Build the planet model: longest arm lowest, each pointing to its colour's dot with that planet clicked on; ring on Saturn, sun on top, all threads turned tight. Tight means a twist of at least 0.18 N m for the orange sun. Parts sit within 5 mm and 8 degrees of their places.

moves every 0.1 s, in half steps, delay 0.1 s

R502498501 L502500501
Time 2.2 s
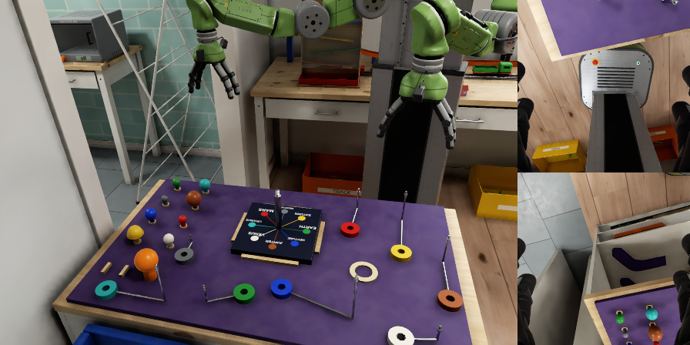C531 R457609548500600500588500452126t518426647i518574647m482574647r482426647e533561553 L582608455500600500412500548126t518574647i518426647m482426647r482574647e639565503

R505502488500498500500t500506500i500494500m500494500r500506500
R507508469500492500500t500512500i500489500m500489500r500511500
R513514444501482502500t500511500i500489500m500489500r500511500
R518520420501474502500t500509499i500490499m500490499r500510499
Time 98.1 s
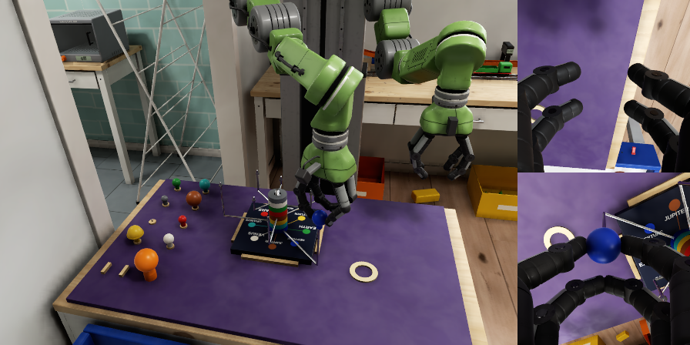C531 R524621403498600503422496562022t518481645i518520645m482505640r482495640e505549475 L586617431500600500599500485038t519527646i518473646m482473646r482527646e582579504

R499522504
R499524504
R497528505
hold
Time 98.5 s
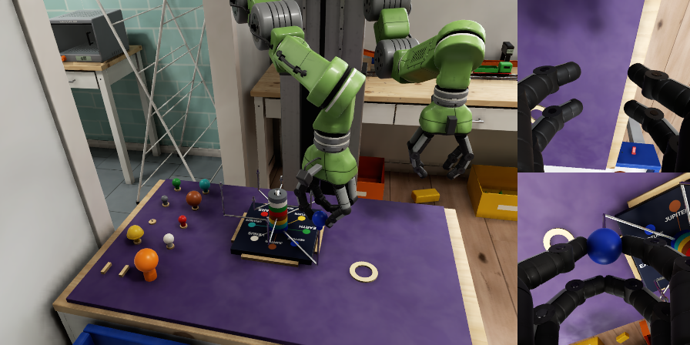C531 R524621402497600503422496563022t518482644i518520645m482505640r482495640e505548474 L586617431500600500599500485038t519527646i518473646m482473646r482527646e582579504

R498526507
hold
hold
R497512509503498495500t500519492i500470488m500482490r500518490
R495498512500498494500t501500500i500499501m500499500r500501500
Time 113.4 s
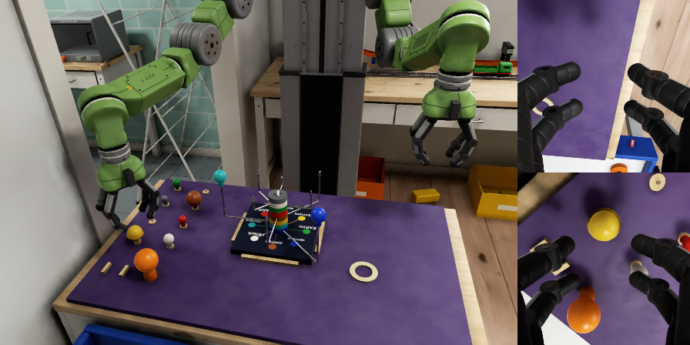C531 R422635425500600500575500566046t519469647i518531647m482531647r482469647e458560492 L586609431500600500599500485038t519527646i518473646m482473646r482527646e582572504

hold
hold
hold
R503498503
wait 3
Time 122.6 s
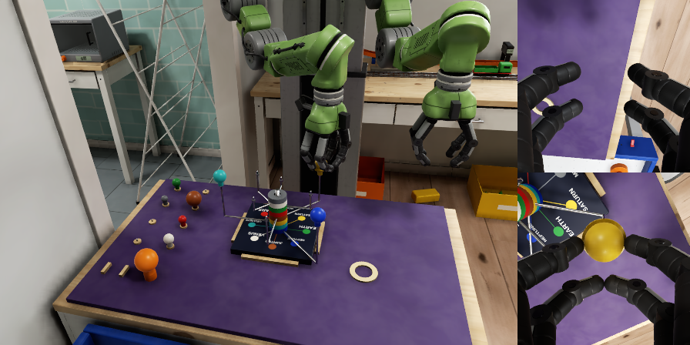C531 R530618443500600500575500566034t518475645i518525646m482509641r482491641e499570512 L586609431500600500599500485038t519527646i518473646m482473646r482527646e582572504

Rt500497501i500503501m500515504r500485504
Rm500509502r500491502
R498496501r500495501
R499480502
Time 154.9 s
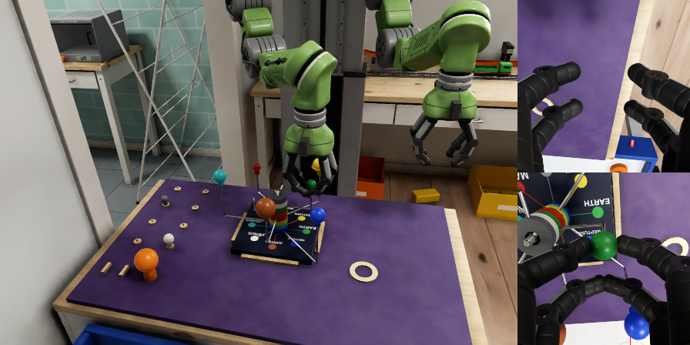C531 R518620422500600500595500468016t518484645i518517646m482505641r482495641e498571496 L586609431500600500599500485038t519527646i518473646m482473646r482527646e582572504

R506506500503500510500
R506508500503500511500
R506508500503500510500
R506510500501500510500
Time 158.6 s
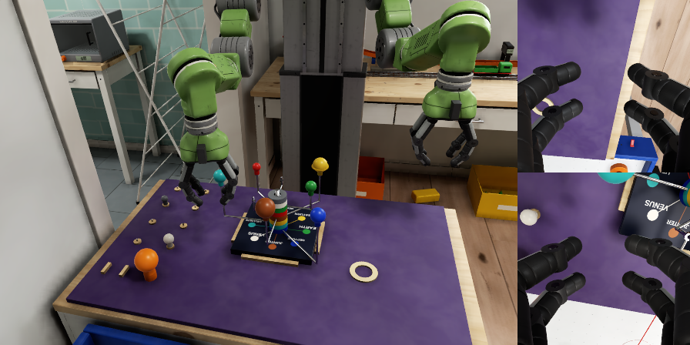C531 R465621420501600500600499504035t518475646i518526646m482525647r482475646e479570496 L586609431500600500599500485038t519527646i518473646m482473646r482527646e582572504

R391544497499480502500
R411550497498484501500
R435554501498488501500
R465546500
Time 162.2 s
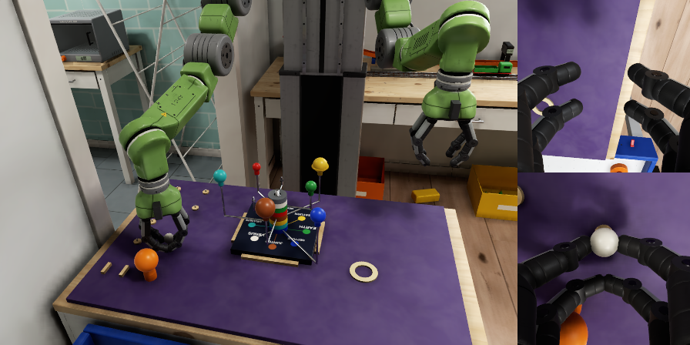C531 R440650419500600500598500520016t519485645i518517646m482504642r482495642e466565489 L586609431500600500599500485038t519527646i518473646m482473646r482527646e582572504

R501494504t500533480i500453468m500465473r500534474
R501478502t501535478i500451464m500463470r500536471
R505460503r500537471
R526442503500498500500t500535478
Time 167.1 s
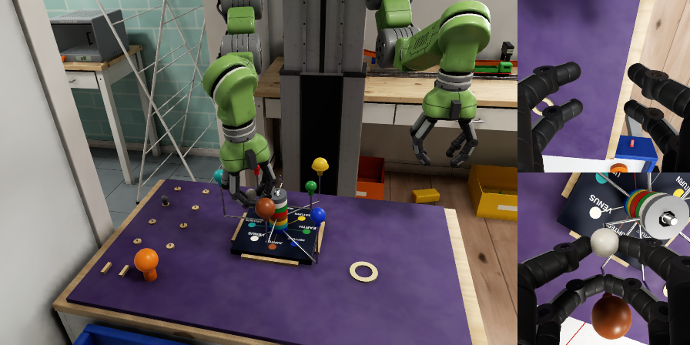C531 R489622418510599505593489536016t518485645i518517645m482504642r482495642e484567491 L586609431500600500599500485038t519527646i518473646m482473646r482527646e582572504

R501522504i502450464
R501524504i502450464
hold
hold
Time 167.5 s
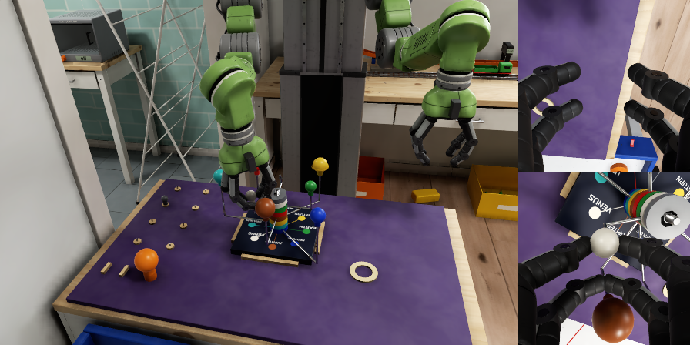C531 R489623418511599506592487536016t519485645i518517645m482504642r482495642e484567490 L586609431500600500599500485038t519527646i518473646m482473646r482527646e582572504

R502506508495500506500t500528485i500460477m500470479r500530480
R505492509493500512500t500510496i500484495m500488494r500511495
R507488510490500516500t500499500i500500501m500500501r500501500
R509488510489500514500i500501500m500501500r500499500
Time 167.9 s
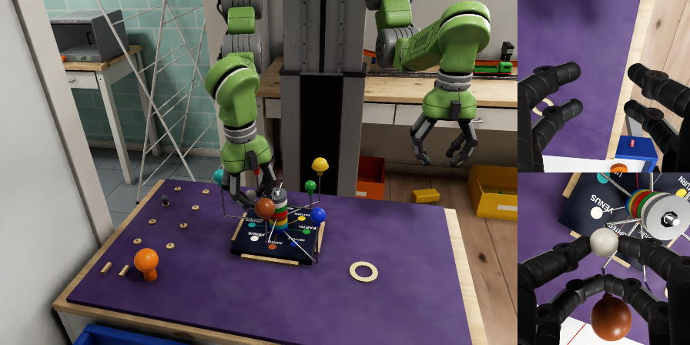C531 R490622418507600505593492536017t519484645i518517645m482505642r482495642e486568492 L586609431500600500599500485038t519527646i518473646m482473646r482527646e582572504

R507490508492500509500t500500499i500502500m500501499r500499499
Rt500500499i500502500m500501499r500499499
Rt500495500i500505500m500507501r500493501
Rt500491501i500507501m500514503r500487503
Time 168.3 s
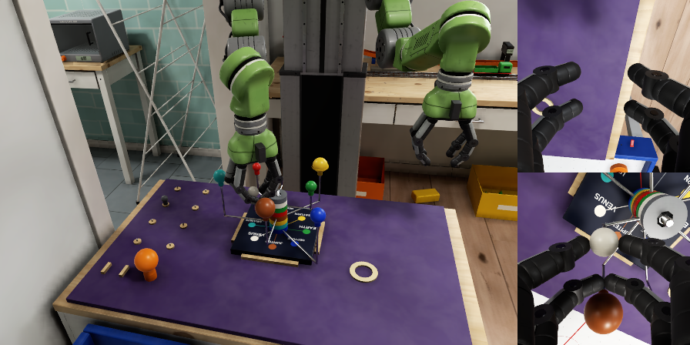C531 R491620419500600500593500537022t519482645i518520646m482507643r482492642e488570496 L586609431500600500599500485038t519527646i518473646m482473646r482527646e582572504

Ri500505500m500515503r500486503
Rt500497501i500502500m500511502r500489502
R499494502t500501500m500506501r500493501
R499478502t500501500m500503501r500496501
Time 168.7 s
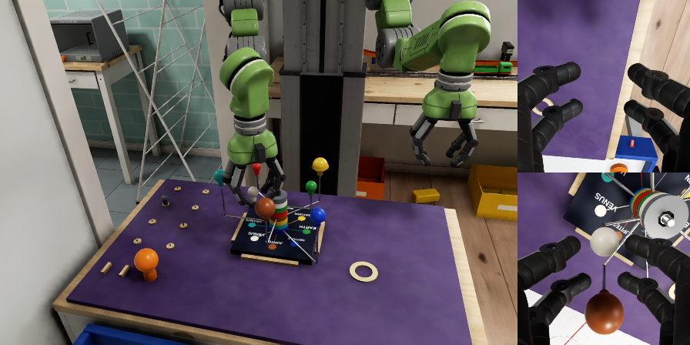C531 R491621419500600500593500537036t519473646i518526646m482522646r482479645e488570496 L586609431500600500599500485038t519527646i518473646m482473646r482527646e582572504

R495460506500498500500
R477446521500488500500m500502500
R452442542500474500500t500502500i500498500m500498500r500502500
R427464562500460500500t500503499i500495499m500494498r500505499
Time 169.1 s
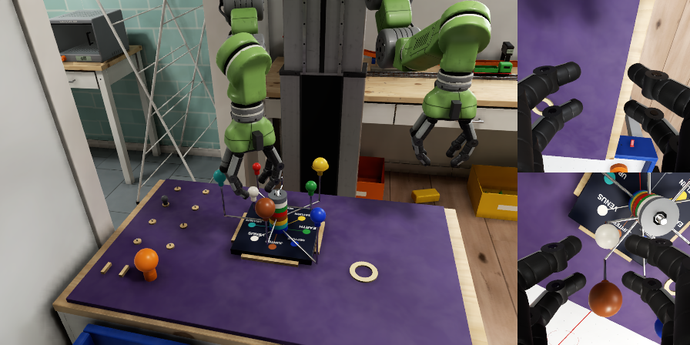C531 R489613421500600499592500540035t519474646i518526646m482525647r482475646e487569496 L586609431500600500599500485038t519527646i518473646m482473646r482527646e582572504

R408490576502448501500t500514495i500479493m500478492r500521493
R401506582502440501500t500500501i500499500m500499500r500501500
R403514581502436501500t500509498i500488496m500488497r500512496
R405518581501434502500t500495503i500509504m500511504r500490504
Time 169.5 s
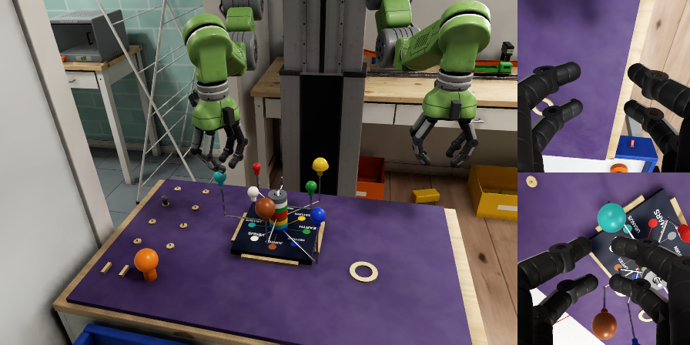C531 R471609435500600499572500570015t519483644i518514643m482512643r482487643e481570509 L586609431500600500599500485038t519527646i518473646m482473646r482527646e582572504

R405518581501432502500r500492503
R405522579502434501500t500494502i500509503m500510503
R406530578502436501500
R415552571501440502500
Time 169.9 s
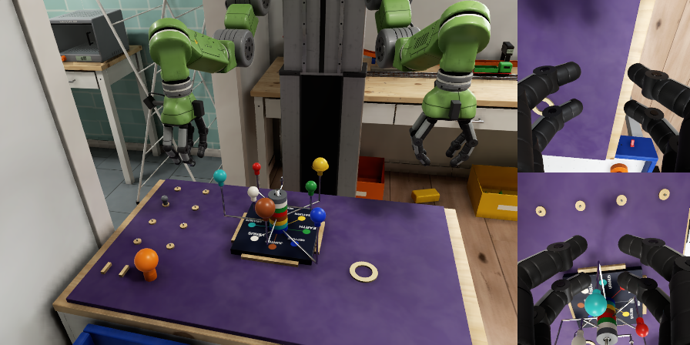C531 R450613452501600500530500596026t519479647i518521647m482521646r482479647e477570521 L586609431500600500599500485038t519527646i518473646m482473646r482527646e582572504

R427574562501444502500
R451586544501454502500
R472586525501468502500
R486568510501482502500
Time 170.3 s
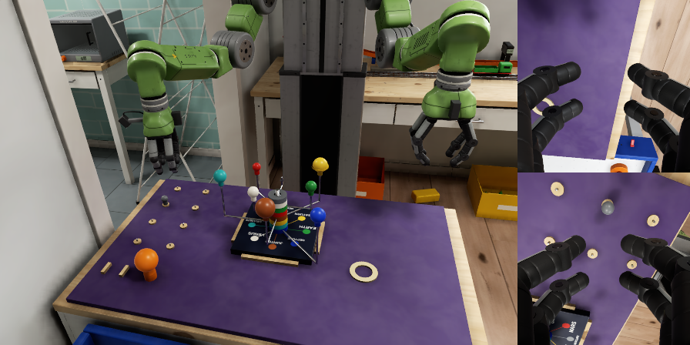C531 R435627465501600500489500599028t519478647i518522647m482522647r482478647e477574528 L586609431500600500599500485038t519527646i518473646m482473646r482527646e582572504

R497546505498492501500
R501522502
hold
hold
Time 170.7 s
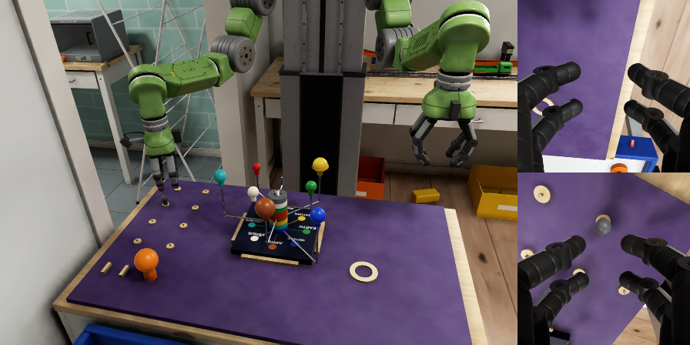C531 R433638466501600500480500598028t519478647i518522647m482522647r482478647e477577529 L586609431500600500599500485038t519527646i518473646m482473646r482527646e582572504

hold
hold
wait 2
R502500499
hold
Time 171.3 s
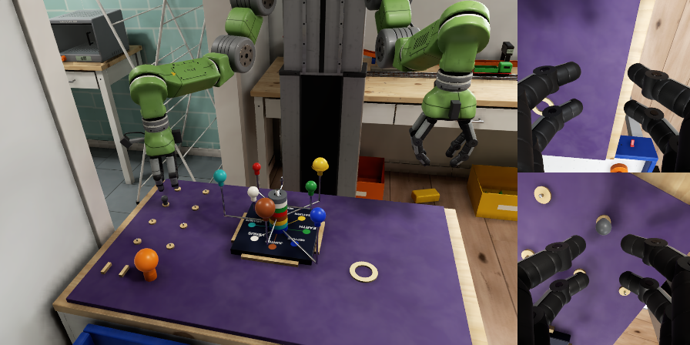C531 R433638466501600500480500598028t519478647i518522647m482522647r482478647e477577529 L586609431500600500599500485038t519527646i518473646m482473646r482527646e582572504

hold
hold
R501524502
R499550502
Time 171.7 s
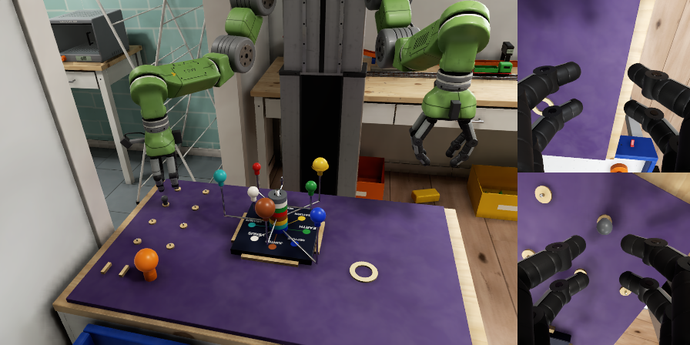C531 R433639466500600500480500598028t519478647i518522647m482522647r482478647e477577529 L586609431500600500599500485038t519527646i518473646m482473646r482527646e582572504

R499552502501500502500
R501540502t500503500i500497500m500497500r500503500
R501524502t500509500i500492500m500492500r500509500
R501512504t500504500i500496500m500497500r500504500
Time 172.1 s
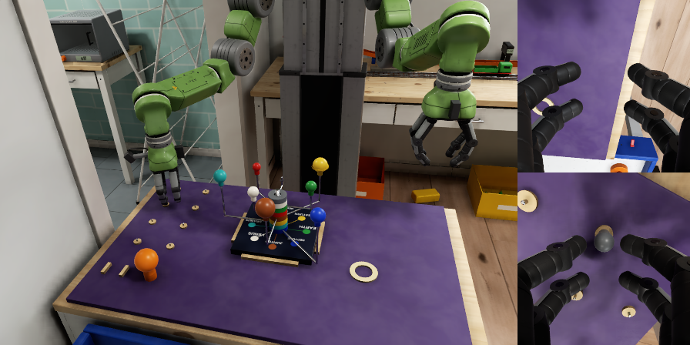C531 R433649466500600501480499598025t519480647i518521647m482521647r482479647e477579529 L586609431500600500599500485038t519527646i518473646m482473646r482527646e582572504

R501504502t500505499i500493498m500493498r500508498
Rt500502500i500498500m500498500r500503500
Rm500496500r500505500
Rt500499500i500501501m500497501
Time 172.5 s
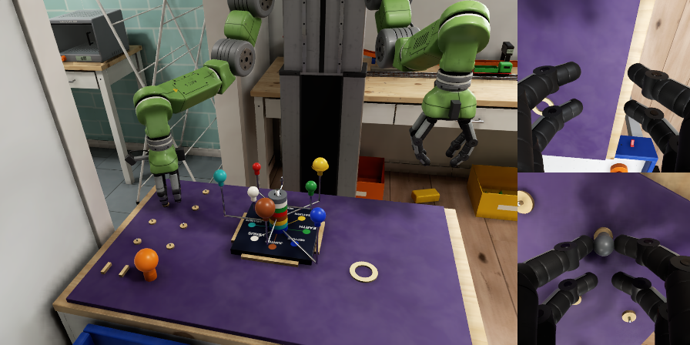C531 R433650466500600500480500598016t519485647i518517646m482515646r482486646e477579529 L586609431500600500599500485038t519527646i518473646m482473646r482527646e582572504

Rt500501500i500499500m500499500r500501500
Rt500506498i500492497m500495498r500505498
Rt500512496i500484494m500487494r500513494
Rt500522489i500469484m500473485r500527484
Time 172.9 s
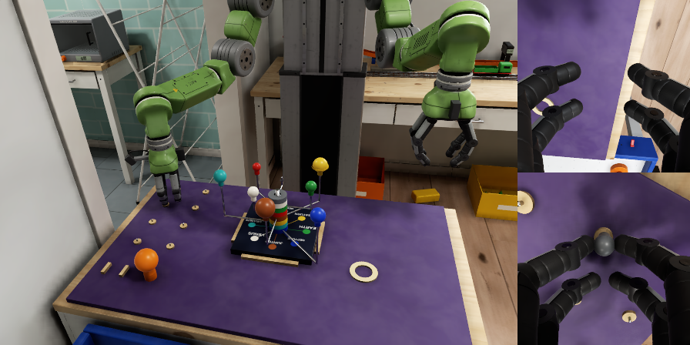C531 R433651466500600500480500598014t519486647i518516646m482510645r482491645e477579529 L586609431500600500599500485038t519527646i518473646m482473646r482527646e582572504

Rt500531481i500457471m500465474r500535474
Ri500459472m500468476r500532476
Rt500530482i500458472m500468477r500532477
hold
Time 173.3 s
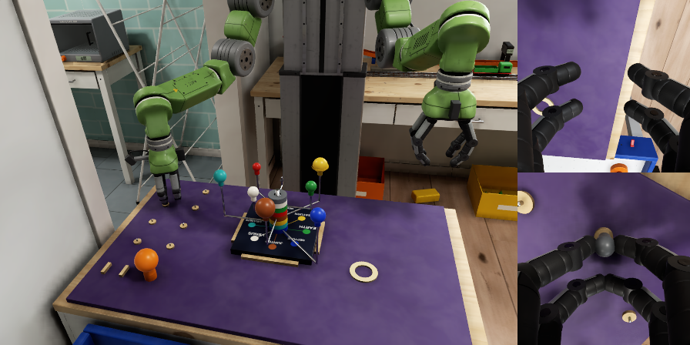C531 R433651466500600500480500598011t519488646i518515646m482505642r482496643e477579529 L586609431500600500599500485038t519527646i518473646m482473646r482527646e582572504

Rt500530482i500457471m500467477r500533476
R501496502t500533479i500454466m500464472r500536471
R501478502t499535477i500452463m500462469r500538468
R502458501t499535476i500451462m500461468r500539468
R506434500
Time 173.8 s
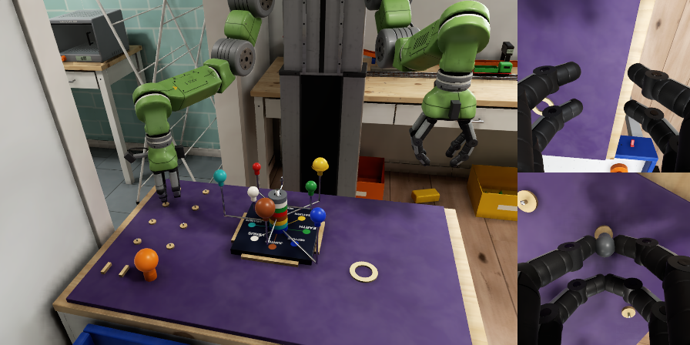C531 R433647466500600500481500598011t518488646i518515646m482505642r482496642e477579529 L586609431500600500599500485038t519527646i518473646m482473646r482527646e582572504

R514414498
R535404492
R556406485
R577422479
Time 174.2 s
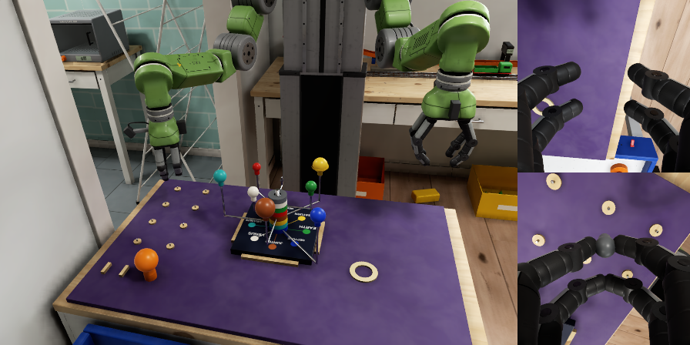C531 R438629465499600500480500598010t518488645i518515646m482505642r482496642e478575530 L586609431500600500599500485038t519527646i518473646m482473646r482527646e582572504

R594442474
R606460470
R610472469
R612476469
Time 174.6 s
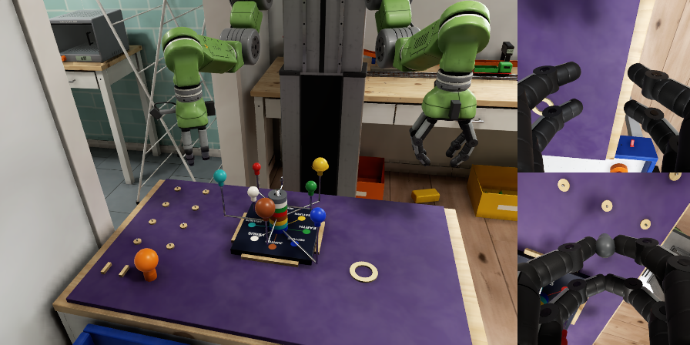C531 R458618459499600500480500598010t518488645i518515646m482505642r482496642e482572531 L586609431500600500599500485038t519527646i518473646m482473646r482527646e582572504

R612478469
R612478469
R612476469
R612478469
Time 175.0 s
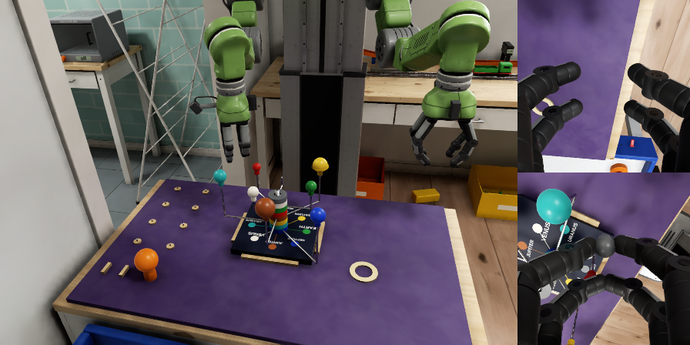C531 R482613452499600500480499598010t518488645i518515646m482505642r482496642e485571527 L586609431500600500599500485038t519527646i518473646m482473646r482527646e582572504

R608482470
R597490475
R580498480
R552508486
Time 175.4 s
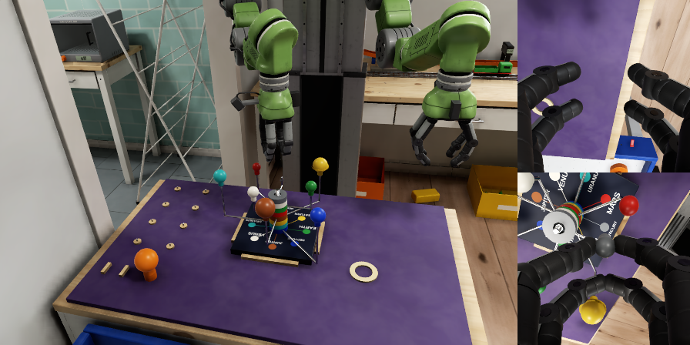C531 R504610445499600500481499598010t518488645i518515646m482505642r482496642e490569519 L586609431500600500599500485038t519527646i518473646m482473646r482527646e582572504

R529514493
R512510498
Rt501534477i499451461
R499498502499500498500
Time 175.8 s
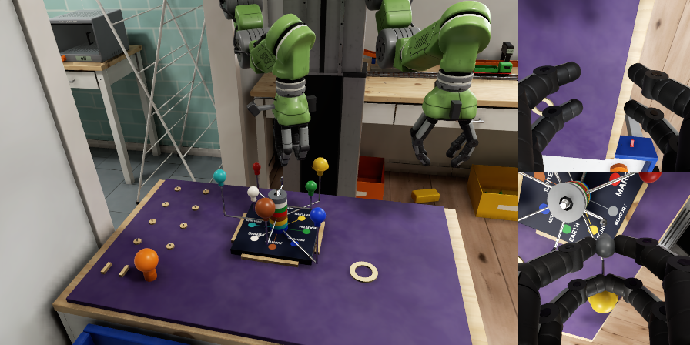C531 R511613444499600500480499598010t518488645i518515646m482505642r482496642e492570516 L586609431500600500599500485038t519527646i518473646m482473646r482527646e582572504

hold
hold
R498500501
hold
R497508503
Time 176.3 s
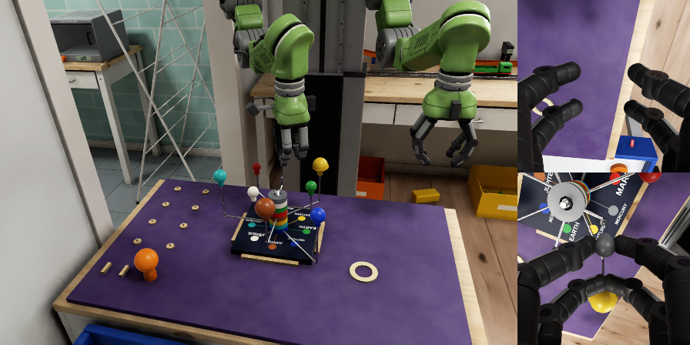C531 R510612444500600500480500598010t519488645i518515646m482505642r482496642e492570516 L586609431500600500599500485038t519527646i518473646m482473646r482527646e582572504

R494522502
R494528502
R496524501
R497518503
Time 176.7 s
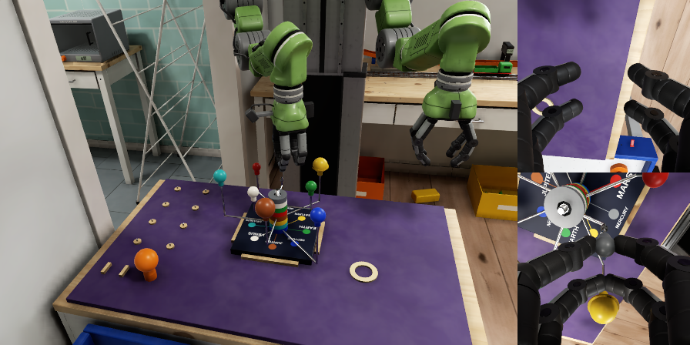C531 R510616443500600501480499598010t519488645i518515646m482505642r482496642e492572516 L586609431500600500599500485038t519527646i518473646m482473646r482527646e582572504

R499514502
R501510502
R499510502
R499506502
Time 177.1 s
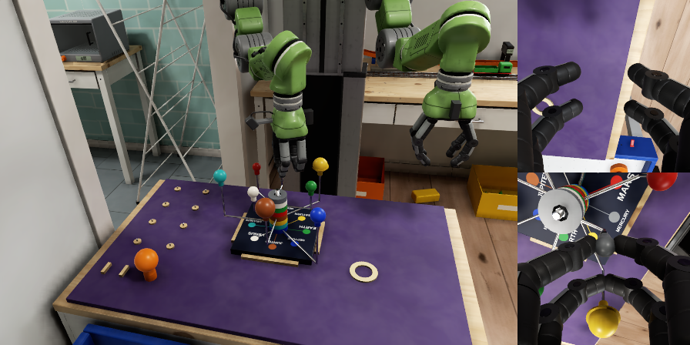C531 R509620443500600501481499598010t519488645i518515646m482505642r482496642e492573517 L586609431500600500599500485038t519527646i518473646m482473646r482527646e582572504

hold
hold
hold
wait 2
R499500504
